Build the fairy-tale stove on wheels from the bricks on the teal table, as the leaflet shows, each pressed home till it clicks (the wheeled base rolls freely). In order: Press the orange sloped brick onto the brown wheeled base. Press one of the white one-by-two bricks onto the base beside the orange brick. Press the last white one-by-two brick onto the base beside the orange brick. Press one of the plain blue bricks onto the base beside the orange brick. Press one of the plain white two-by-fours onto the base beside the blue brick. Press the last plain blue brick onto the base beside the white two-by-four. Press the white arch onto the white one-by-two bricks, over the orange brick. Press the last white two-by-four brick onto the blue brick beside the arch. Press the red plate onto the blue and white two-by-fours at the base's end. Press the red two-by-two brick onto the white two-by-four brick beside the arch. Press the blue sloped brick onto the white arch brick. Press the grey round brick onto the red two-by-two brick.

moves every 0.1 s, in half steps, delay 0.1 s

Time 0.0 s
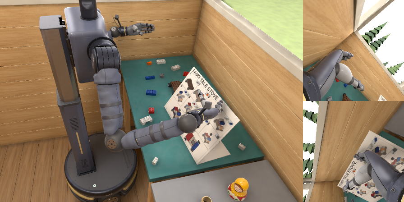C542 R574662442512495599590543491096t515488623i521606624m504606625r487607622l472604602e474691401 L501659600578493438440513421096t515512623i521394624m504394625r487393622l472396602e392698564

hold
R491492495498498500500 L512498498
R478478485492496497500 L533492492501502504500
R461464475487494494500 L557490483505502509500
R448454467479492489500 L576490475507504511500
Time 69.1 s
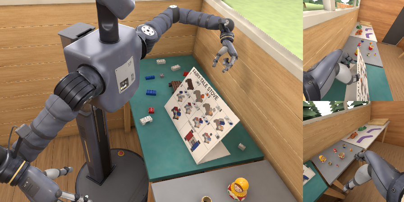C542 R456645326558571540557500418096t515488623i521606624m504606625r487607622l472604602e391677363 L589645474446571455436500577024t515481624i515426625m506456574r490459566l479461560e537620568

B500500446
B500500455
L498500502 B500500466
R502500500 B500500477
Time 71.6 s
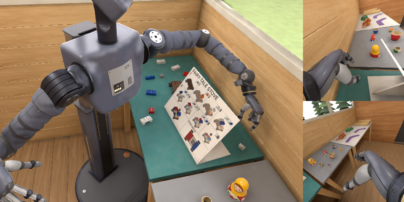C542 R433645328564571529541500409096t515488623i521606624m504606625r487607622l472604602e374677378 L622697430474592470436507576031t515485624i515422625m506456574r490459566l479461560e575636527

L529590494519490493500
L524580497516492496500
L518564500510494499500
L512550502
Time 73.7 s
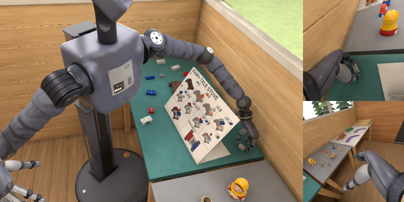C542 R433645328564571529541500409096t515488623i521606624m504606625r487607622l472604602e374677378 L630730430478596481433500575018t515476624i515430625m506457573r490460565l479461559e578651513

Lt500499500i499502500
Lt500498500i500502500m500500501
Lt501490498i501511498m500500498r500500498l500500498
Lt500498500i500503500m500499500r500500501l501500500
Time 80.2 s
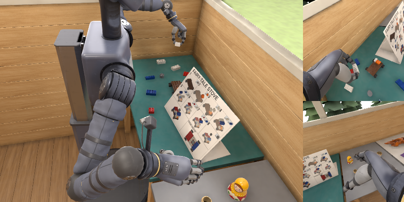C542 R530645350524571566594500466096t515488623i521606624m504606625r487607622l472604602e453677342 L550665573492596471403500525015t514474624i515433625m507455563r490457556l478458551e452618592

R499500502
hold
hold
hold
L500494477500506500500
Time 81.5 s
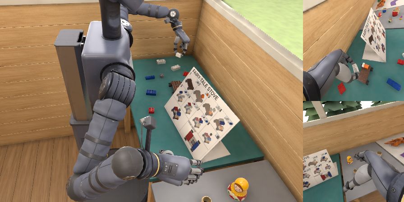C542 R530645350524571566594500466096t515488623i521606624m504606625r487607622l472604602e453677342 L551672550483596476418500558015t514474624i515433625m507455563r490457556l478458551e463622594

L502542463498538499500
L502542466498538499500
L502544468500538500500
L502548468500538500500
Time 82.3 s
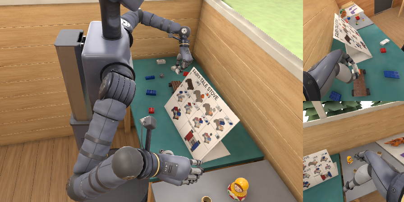C542 R530645350524571566594500466096t515488623i521606624m504606625r487607622l472604602e453677342 L551693536473596489463500593015t514474624i515433625m507455563r490457556l478458551e485634591

L501574473500526500500
L501566480500518500500
L500554487500510500500
L499536494
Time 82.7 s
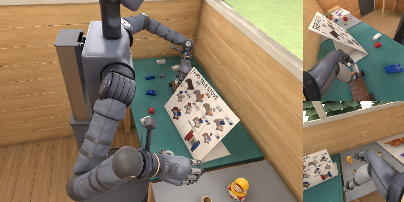C542 R530645350524571566594500466096t515488623i521606624m504606625r487607622l472604602e453677342 L551708530471596495482500598015t514474624i515433625m507455563r490457556l478458551e495641587

L498522499
L499512502501500498500
L500508500
L500504500
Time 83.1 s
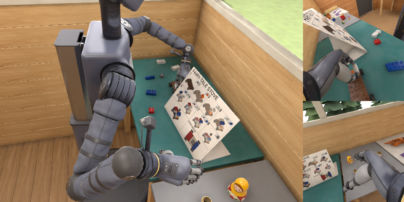C542 R530645350524571566594500466096t515488623i521606624m504606625r487607622l472604602e453677342 L551714530471596495484500599015t514474624i515433625m507455563r490457556l478458551e496644586

L500504500
hold
hold
hold
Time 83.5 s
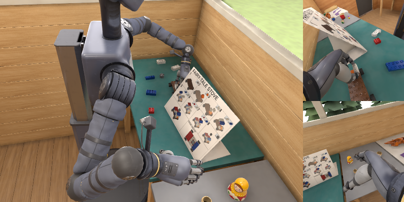C542 R530645350524571566594500466096t515488623i521606624m504606625r487607622l472604602e453677342 L551715529472596495484500599015t514474624i515433625m507455563r490457556l478458551e496644586

hold
Lt503484496
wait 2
L500508500497500500500
L500514503
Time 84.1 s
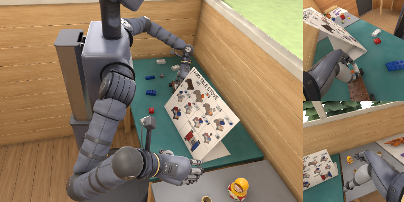C542 R530645350524571566594500466096t515488623i521606624m504606625r487607622l472604602e453677342 L551715529472596495484500599015t515474624i515433625m507455563r490457556l478458551e496644586

L500520503497498500500
L500522500
L501518498
L503512500
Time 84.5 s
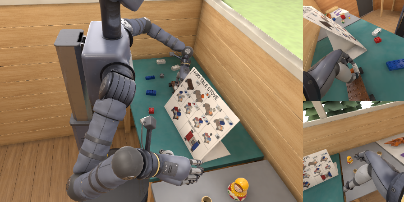C542 R530645350524571566594500466096t515488623i521606624m504606625r487607622l472604602e453677342 L551719530472596493483502599015t516474624i515433625m507455563r490457556l478458551e496646585

L503508500
L503506500
L502504501
L502504501
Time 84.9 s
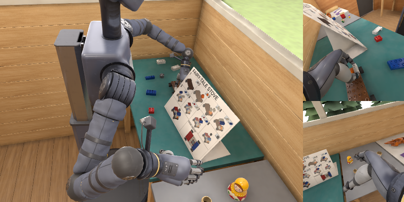C542 R530645350524571566594500466096t515488623i521606624m504606625r487607622l472604602e453677342 L552721530472596493483502599015t516474624i515433625m507455563r490457556l478458551e497647585

L500504500500498500500
hold
L500500500500502500500
L500500500500506500500t501484496
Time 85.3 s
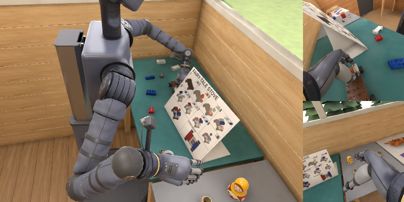C542 R530645350524571566594500466096t515488623i521606624m504606625r487607622l472604602e453677342 L552721530472596493482502598015t515474624i515433625m507455563r490457556l478458551e497647585

L500502500500500500500
L500502500500494500500
L500500500500498500500
L500500500500506500500
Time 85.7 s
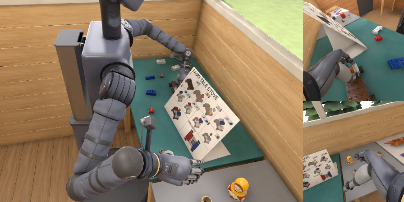C542 R530645350524571566594500466096t515488623i521606624m504606625r487607622l472604602e453677342 L552722530472596493482502598015t515474624i515433625m507455563r490457556l478458551e497647584

L500502500500504500500
L500504500500498500500
L500508500
L500510500
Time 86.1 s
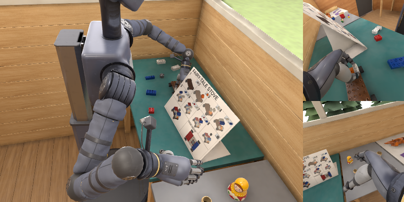C542 R530645350524571566594500466096t515488623i521606624m504606625r487607622l472604602e453677342 L552722530471596494484502599015t515474624i515433625m507455563r490457556l478458551e498648584

hold
hold
L499504502
Lt500483496
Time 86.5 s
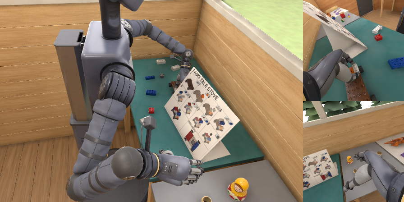C542 R530645350524571566594500466096t515488623i521606624m504606625r487607622l472604602e453677342 L552723529472596493483502599015t515474624i515433625m507455563r490457556l478458551e498648584

hold
hold
L499506502t500480494i503520493
L499508502t502469488i505531487m500500501r500500501
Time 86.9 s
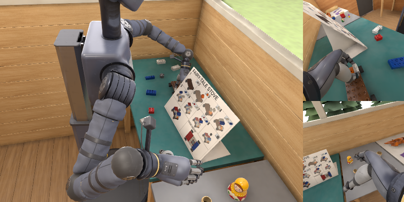C542 R530645350524571566594500466096t515488623i521606624m504606625r487607622l472604602e453677342 L552722530472596493483502599015t515474624i515433625m507455563r490457556l478458551e498648584

L499512502t502466486i506533485
L500514500t502465486i505534485m499500500
L497516500503500500500t502466486m500500499r500500499
L498516503504500498500
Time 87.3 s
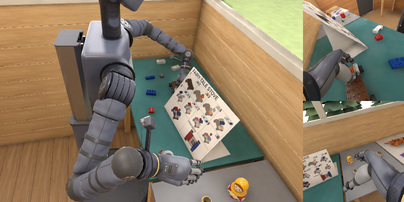C542 R530645350524571566594500466096t515488623i521606624m504606625r487607622l472604602e453677342 L552723529472596493483502599014t515472624i517433625m506455564r490457557l478458551e498648584

L499516504500500500500
L499516504495500503500
L499514504498500503500
L499512504503500500500
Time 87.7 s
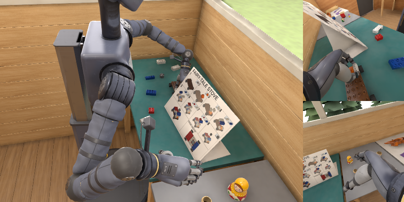C542 R530645350524571566594500466096t515488623i521606624m504606625r487607622l472604602e453677343 L552723529472596493483503599014t515472624i517433625m507455563r490457556l478458551e498649584

L498510503
hold
hold
hold
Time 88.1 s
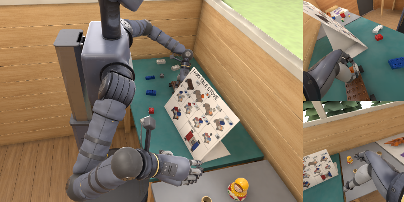C542 R530645350524571566594500466096t515488623i521606624m504606625r487607622l472604602e453677342 L552723529472596494483502599014t515472624i517433625m507455563r490457556l478458551e498648584

L498504503t502482495i502519494
L498500503t501500500i500501500
L499500502t500501500i500499500e503492502
L500498500t500502500i500497500
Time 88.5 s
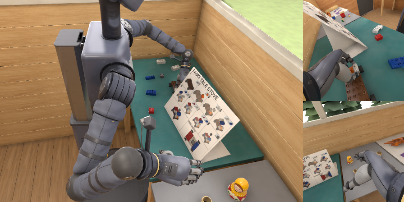C542 R530645350524571566594500466096t515488623i521606624m504606625r487607622l472604602e453677342 L552723530472596494483501599016t515474624i517432625m507455563r490457556l478458551e498648584

Lt500503500i500497500
L500496500
L500490500m500500501r500500501
L502482501t500504500i499499500m500501505r500503503l500501504
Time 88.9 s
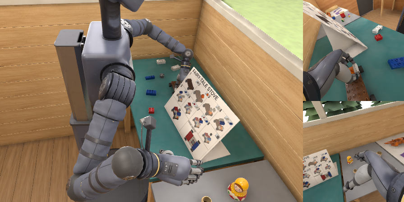C542 R530645350524571566594500466096t515488623i521606624m504606625r487607622l472604602e453677342 L552722530472596494483501599020t515477624i517428625m507455563r490457556l478458551e498647585

L504464501i499498500m500502507r500502506l500501503
L509448502m500502508r500501504l501502506
L513448503m500500506r500500503l501501504
L513460503m500499504r500500502l500500503
